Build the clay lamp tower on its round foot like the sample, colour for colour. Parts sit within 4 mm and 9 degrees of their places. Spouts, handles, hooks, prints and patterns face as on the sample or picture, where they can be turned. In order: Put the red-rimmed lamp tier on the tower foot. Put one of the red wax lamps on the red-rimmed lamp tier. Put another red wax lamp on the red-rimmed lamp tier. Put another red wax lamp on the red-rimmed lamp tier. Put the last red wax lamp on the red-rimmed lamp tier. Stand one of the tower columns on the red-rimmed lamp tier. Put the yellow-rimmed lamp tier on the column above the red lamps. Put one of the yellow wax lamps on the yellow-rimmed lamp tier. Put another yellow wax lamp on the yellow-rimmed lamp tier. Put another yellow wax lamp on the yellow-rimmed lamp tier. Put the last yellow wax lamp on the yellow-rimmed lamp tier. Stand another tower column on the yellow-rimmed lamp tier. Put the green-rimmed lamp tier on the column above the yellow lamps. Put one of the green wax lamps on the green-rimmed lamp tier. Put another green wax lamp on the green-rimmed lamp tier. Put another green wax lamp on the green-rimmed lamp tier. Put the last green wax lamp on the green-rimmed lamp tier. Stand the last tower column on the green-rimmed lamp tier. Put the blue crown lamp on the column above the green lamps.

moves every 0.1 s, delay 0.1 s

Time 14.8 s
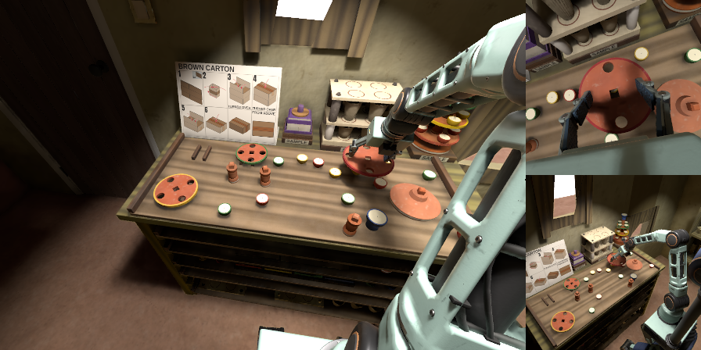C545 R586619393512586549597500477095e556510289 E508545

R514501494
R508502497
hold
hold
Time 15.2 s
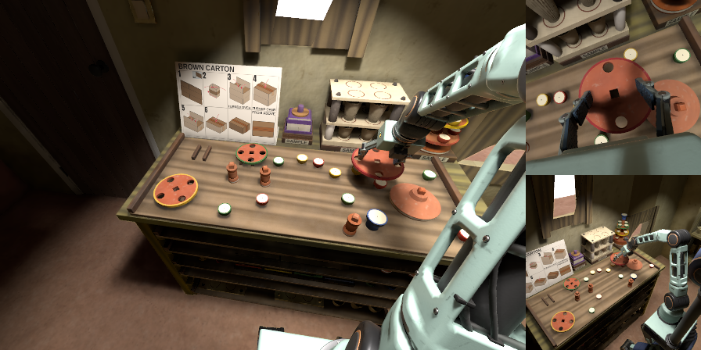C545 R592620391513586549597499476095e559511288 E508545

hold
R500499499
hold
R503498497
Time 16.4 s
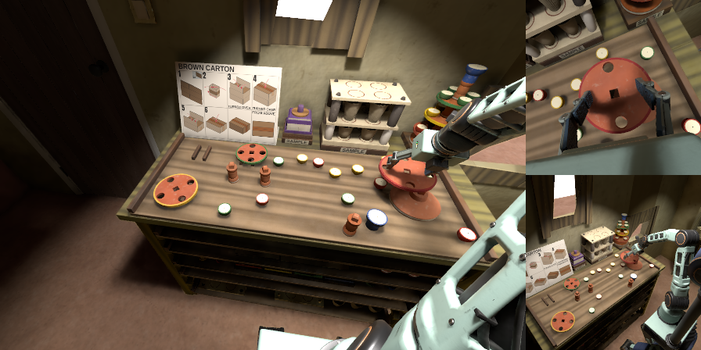C545 R611618376515586548596499472095e564509279 E508545

R524506480499502500500
R517509486
R510511492500501500500
R504510496
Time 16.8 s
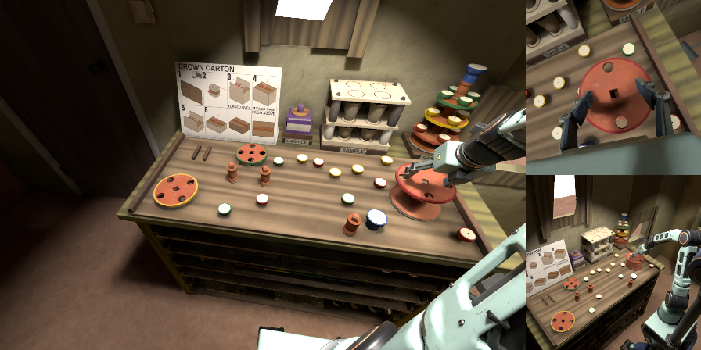C545 R620621369515587547596499470095e568509276 E508545

R501507498
R500503500
hold
R500499500
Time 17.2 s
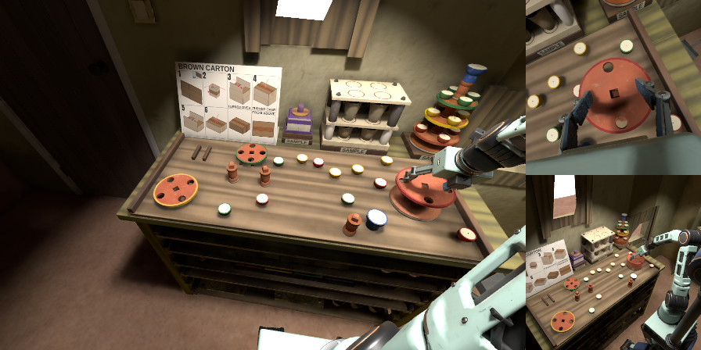C545 R621624368515587547595499470095e571510276 E508545

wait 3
R500501499
R501503499
R501504499
R500504500
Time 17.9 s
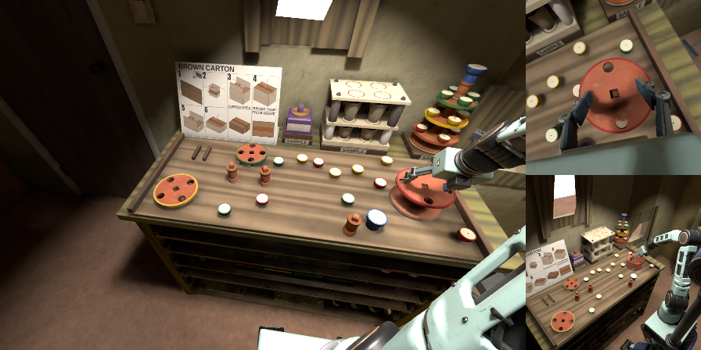C545 R621625368516587547595499470095e571511277 E508545

R499505500
R500505500
R500505500
R500505499
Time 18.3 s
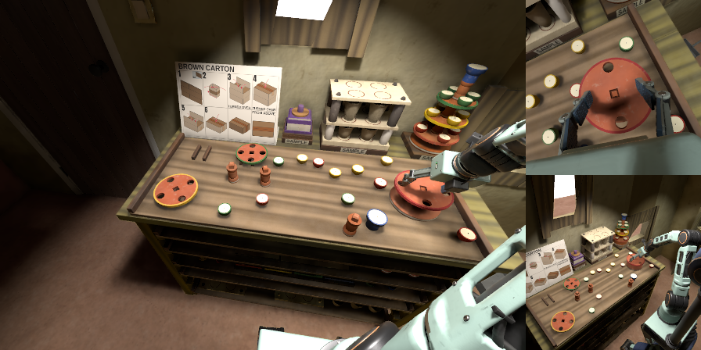C545 R621627368515587547595499470095e572511277 E508545

R500504499
R500504500
R500504500
R500503500
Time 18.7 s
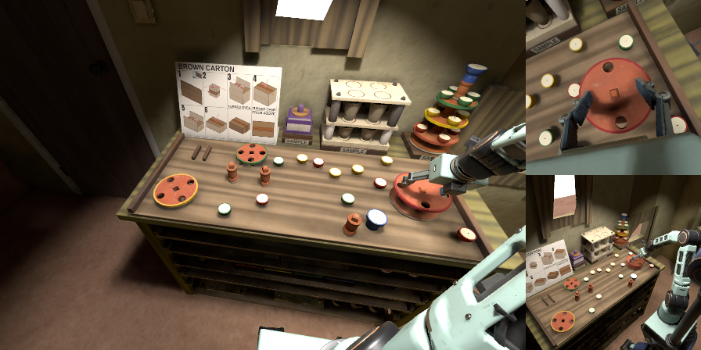C545 R621629368515587547595499470095e574512278 E508545

hold
hold
hold
R500501500500500500510
hold
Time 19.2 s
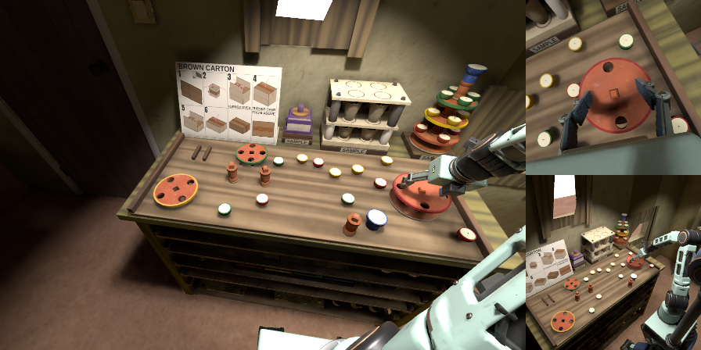C545 R621630368515587547595499470095e574513278 E508545

hold
hold
hold
hold
R500495499
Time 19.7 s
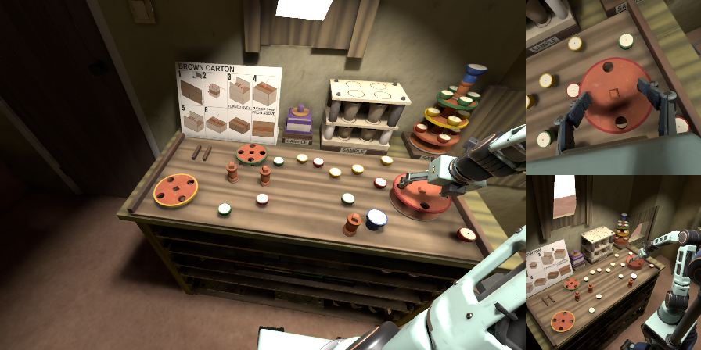C545 R621630368515587547595499470105e574513278 E508545

R499490499
R500489500499503501500
R500491500498506503460
R499491498497510504460
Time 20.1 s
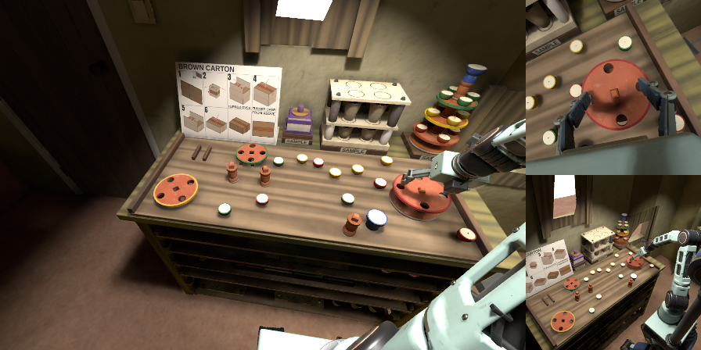C545 R621627368516587546594500467105e572511278 E508545

R498490494496514505460
R497491491496516506460
R497493489496517506500
R497495488495517506500
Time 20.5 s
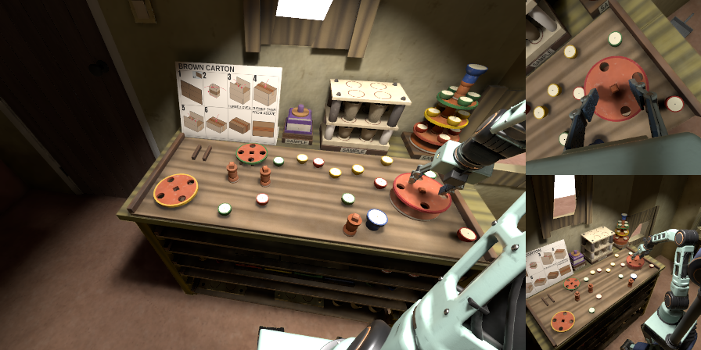C545 R620623365517591538585505448063e565510280 E508545

R496496488495517506500
R496498487495517506500
R495498487495517506500
R495498487495517506500
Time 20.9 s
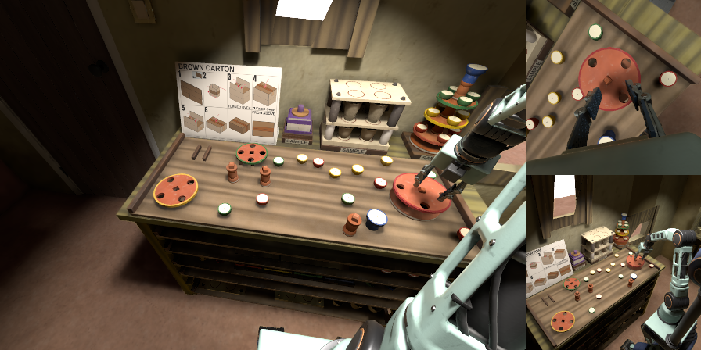C545 R618621359517595527568508428056e560509282 E508545

R496498486495517506500
R496499486495517507500
R495499487495517507500e502502501
R495499487495517506500
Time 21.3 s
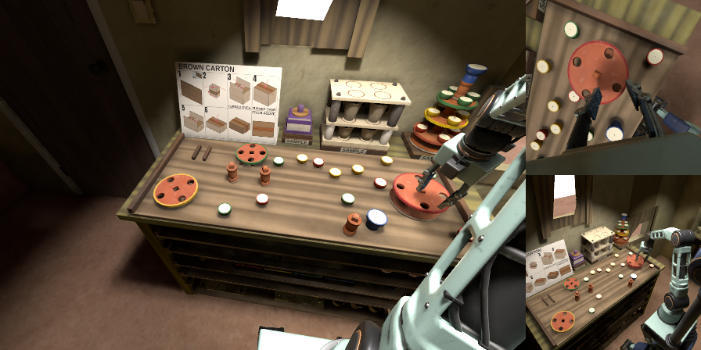C545 R616620353514598516547508412056e559508283 E508545

R496500486495517506500
R495500488495517506500
R496500488495516506500
R496500489496514506500
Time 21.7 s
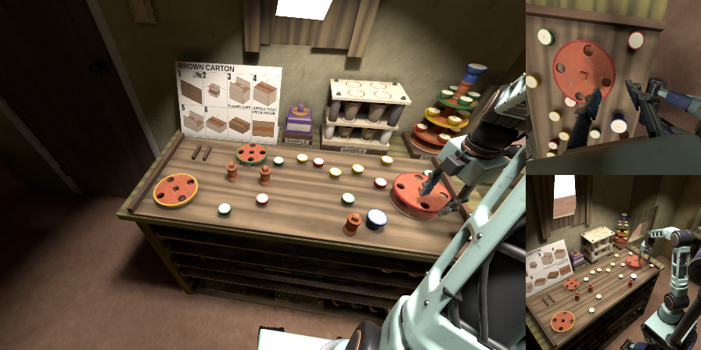C545 R614620348508600506522504403056e559509284 E508545

R497500490497512505500
R497501492498510503500
R497501494498507502500
R497502491498504502500
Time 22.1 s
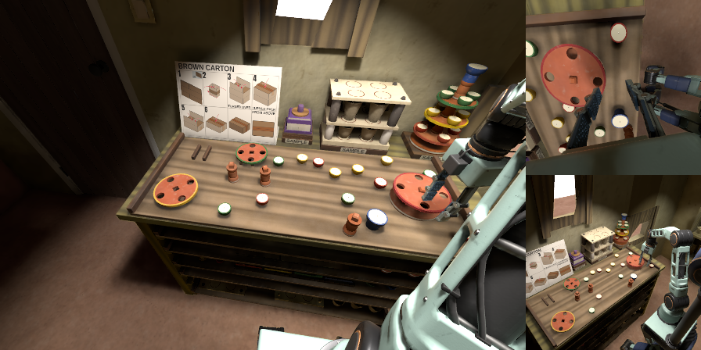C545 R613620344502600501505501400056e560510285 E508545

R497503488
R497504490
R498505495
R499504498
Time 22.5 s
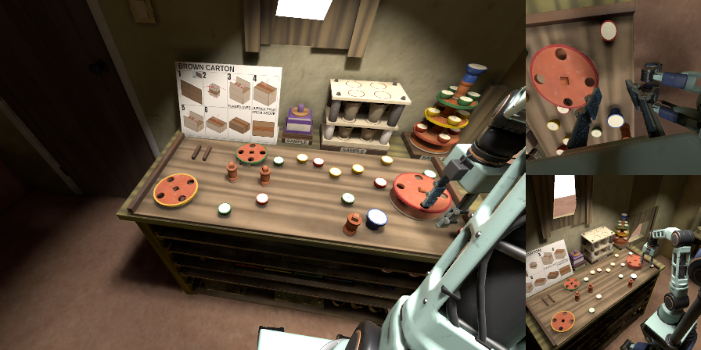C545 R612622340501600500502500400056e559509284 E508545

hold
hold
hold
B500498500
B500493500
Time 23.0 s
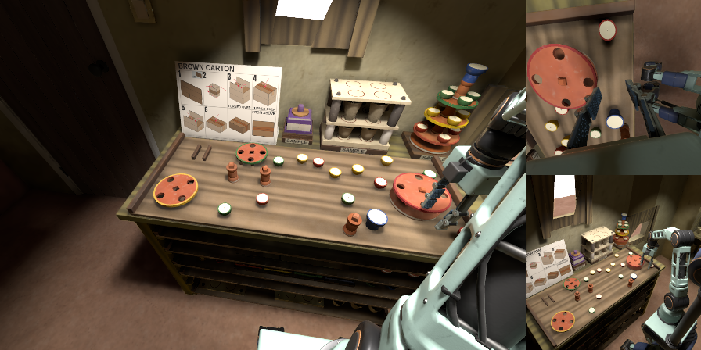C545 R612622339501600500503500400056e559509284 E508545

B500486500
B500479500
B500473500
B500469500
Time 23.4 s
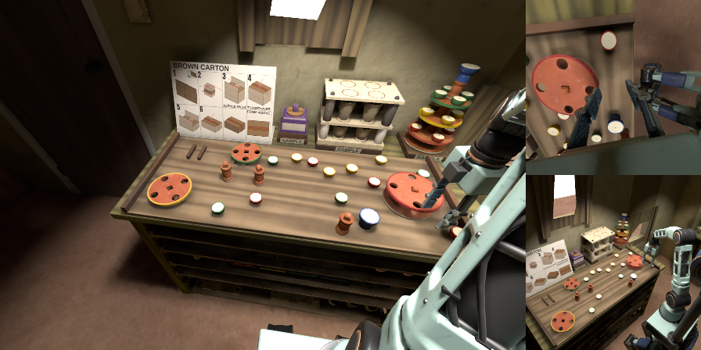C545 R612622339501600500503500400056e558509284 E508545

B500467500
B500467500
B500469500
B500473500
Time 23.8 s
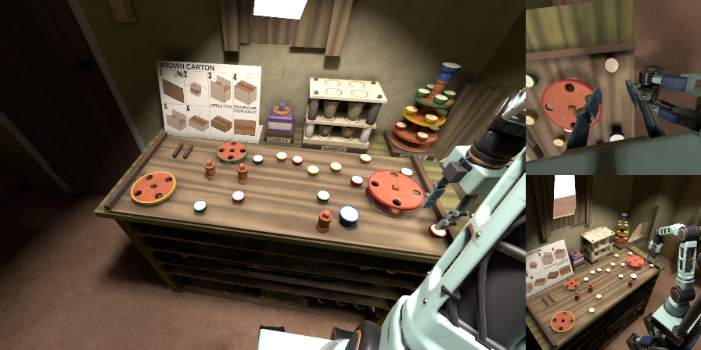C545 R612622339501600500503500400056e557509284 E508545

B500478500
B500484500
B500491500
hold
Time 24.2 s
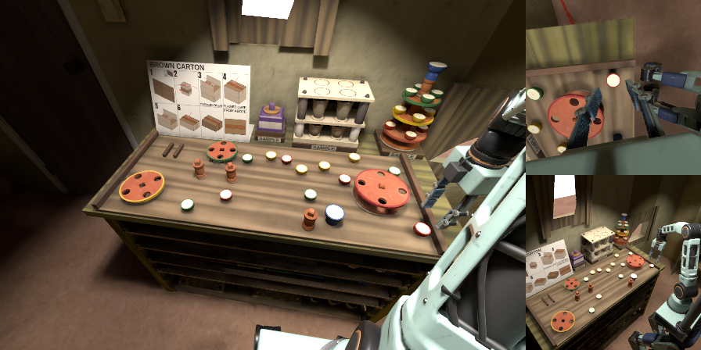C545 R611622340500600500503500400056e559509284 E508545

hold
hold
hold
hold
R499504500
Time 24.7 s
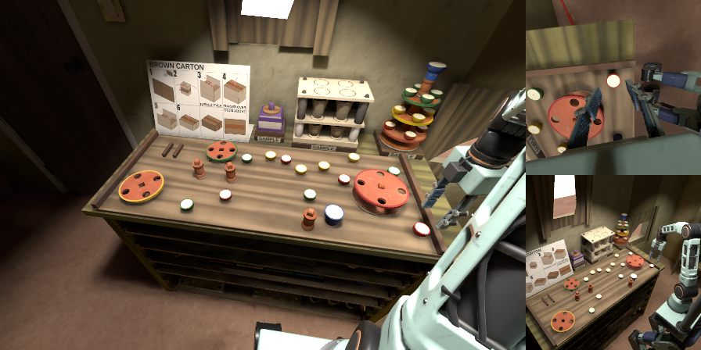C545 R612622340501600500503500400056e559509284 E508545

R499509500
R499515500
R499520500
R499521500
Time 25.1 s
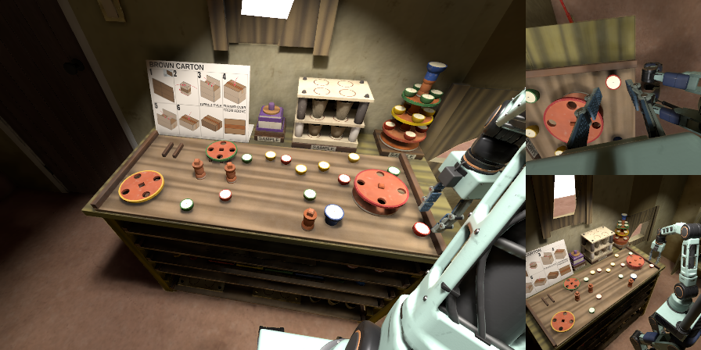C545 R611627339501600500503500400057e560510285 E508545

R499519500
R499517500
R500515500
R500511500
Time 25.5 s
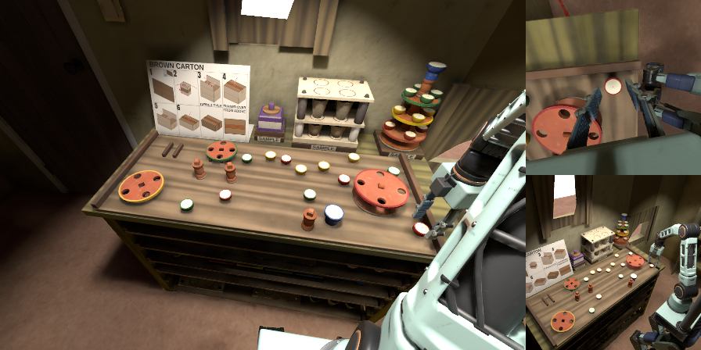C545 R611635339500600499503499400057e562512289 E508545

R500508500
R500505500
R500503500500500500472
R500501500
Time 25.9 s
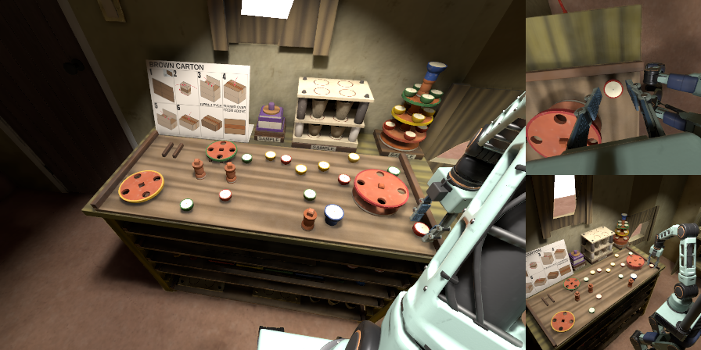C545 R611638340501600500503499400056e564513290 E508545

R500501500
hold
hold
R500496500
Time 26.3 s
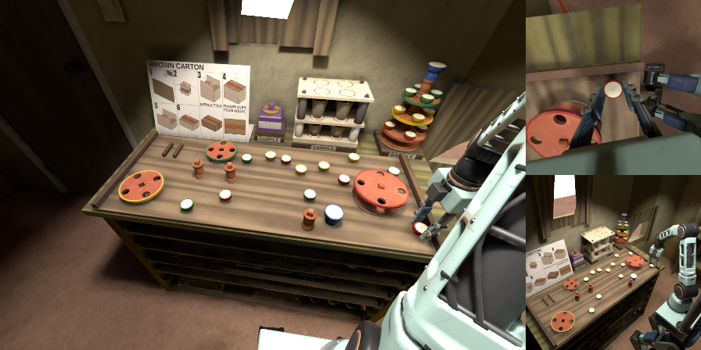C545 R611638340501600500503500400039e564513290 E508545

R500489500
R500479502500497500500
R499471504500494500500
R498468512500493500500
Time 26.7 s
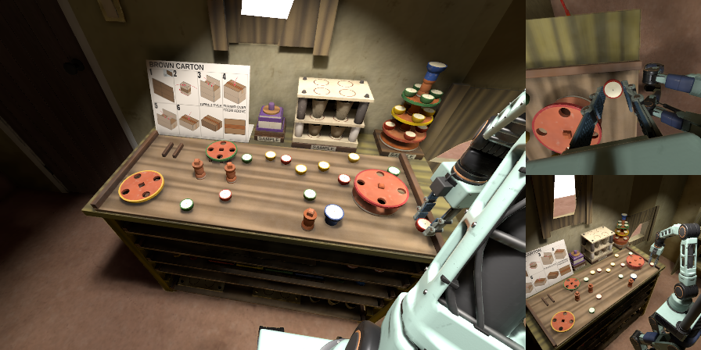C545 R611632340501600500506500400039e562512288 E508545

R496471520500492500500
R495478532500491500500
R493485539500491500500
R492493540500491500500
